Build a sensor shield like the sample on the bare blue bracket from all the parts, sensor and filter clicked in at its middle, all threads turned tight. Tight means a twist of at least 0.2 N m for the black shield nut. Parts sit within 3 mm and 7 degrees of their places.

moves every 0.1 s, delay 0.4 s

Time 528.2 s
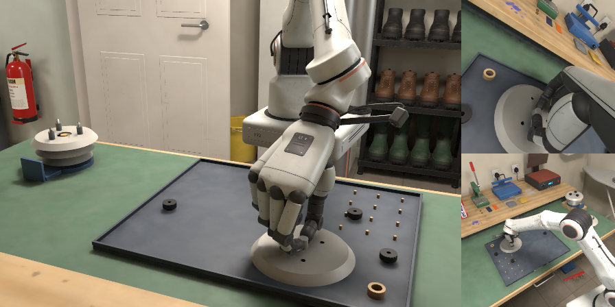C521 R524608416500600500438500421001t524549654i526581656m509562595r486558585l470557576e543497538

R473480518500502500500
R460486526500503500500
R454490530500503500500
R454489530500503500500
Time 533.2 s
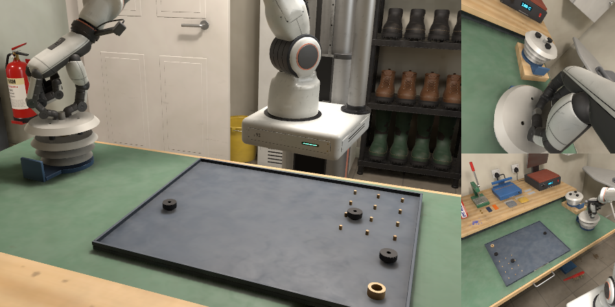C521 R401585515499600498417498445002t524549654i526581657m509564590r486560580l469559572e511481582

R501503501
R501504501
R501504501
R501504501
R501503500
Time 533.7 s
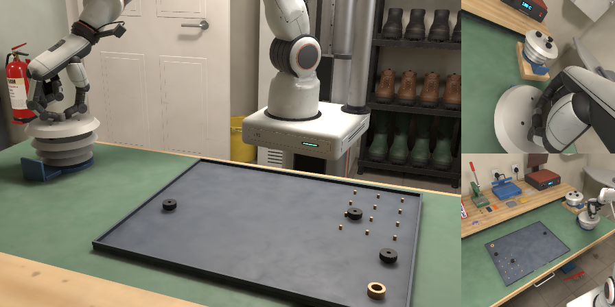C521 R401587515499600498417498445002t524549654i526581657m509564590r486560580l469559572e511481582

R501503500
hold
R501500501
hold
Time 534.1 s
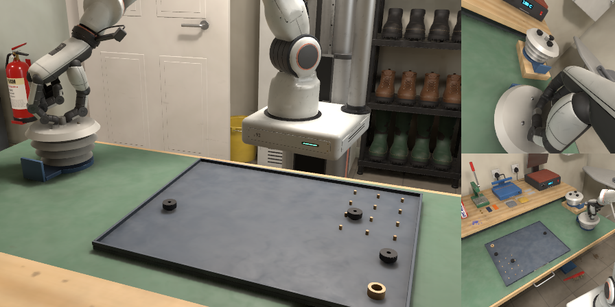C521 R401589515499600498417498445002t524549654i526581657m509564590r486560580l469559572e510482581

Rt500506498m500500499r500501499
Rt500505498i501494497
Rt500502499i500498499m500500499
Rt500499500i500501500m500500501r500499500
Rt500499500m500500501
Rt501498500i500502500
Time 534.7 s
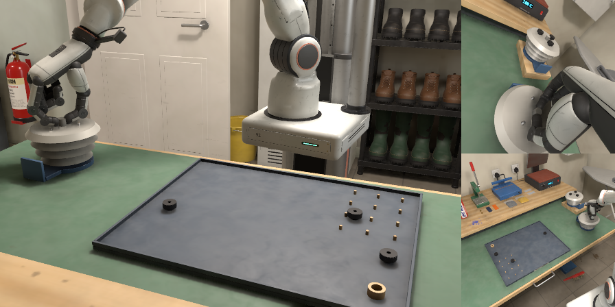C521 R401589515499600498417498445002t524549654i526581656m509564589r486561580l469559572e510482581

Rt501498500i500502500
Rt500494501i499508500m500499502r500500502l500499502
Rt499489500i498512500m500499508r500499505l500499504
Rt499488502i498513500m500497510l500498504
Rt500493501m500498510r500498509l501498508
Rt500498500m500500508l501499505
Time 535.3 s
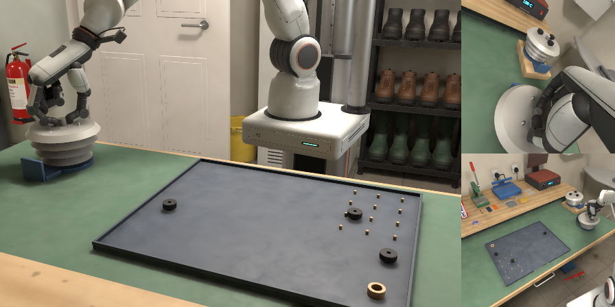C521 R401590515499600498417498445006t525546654i526584657m509564590r486560580l469559572e510482581

Rt500499500r500500505l501500505
Rt500499499r500500503l500500502
Rm500500501r500500503l500500502
Rl500500502
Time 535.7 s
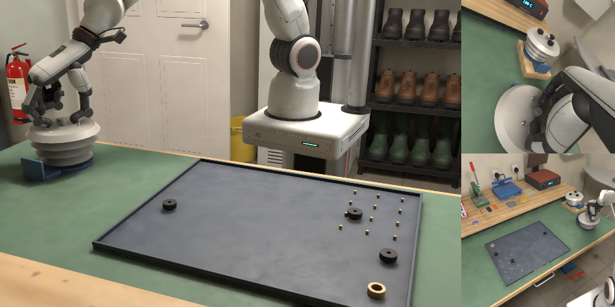C521 R401589515499600498417498445022t524535655i524598657m509561601r486558588l469556579e510482581

Rl501500502
R500496501m500500501l501499501
R500486501l501499501
R502473500
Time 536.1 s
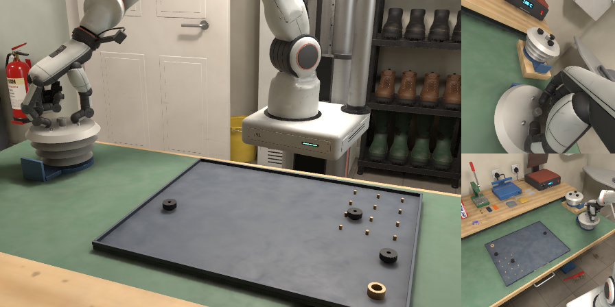C521 R401590515499600498417498445024t524534654i524598657m509562605r486558593l469556583e510482581

R507463495
R513462489
R525482479
R535504470
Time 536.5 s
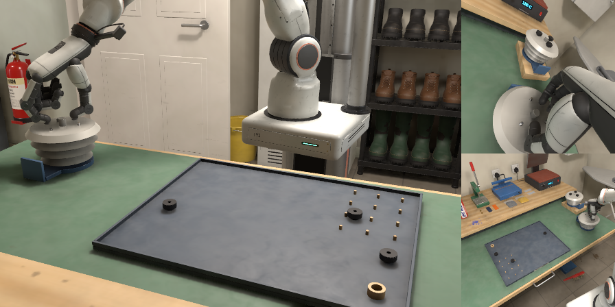C521 R401584515499600498417498445024t524534654i524598657m509562606r486558593l470555584e512481582

R540518465
R541519465501500500500
R540518466
R540518465500500499500
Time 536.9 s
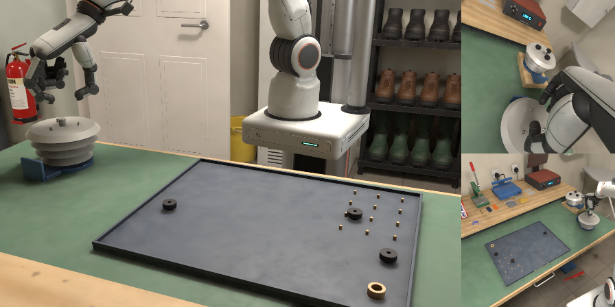C521 R410576506499600498417498445024t524534654i524598657m509562606r486558593l470555584e519479582

R540518466
R540518466500501499500
R540518466
R540518466
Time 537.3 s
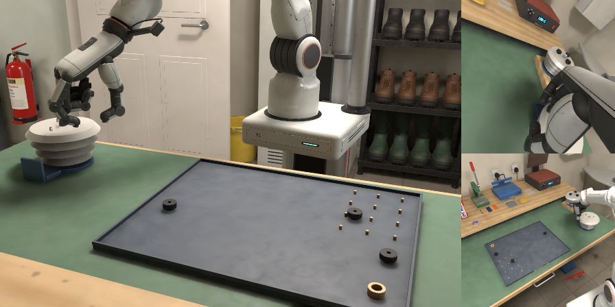C521 R427585491498600499416498445024t524534654i524598657m509562606r486558593l470555584e522478578

R539518466
R539518467500500499500
R538517467
R536516469
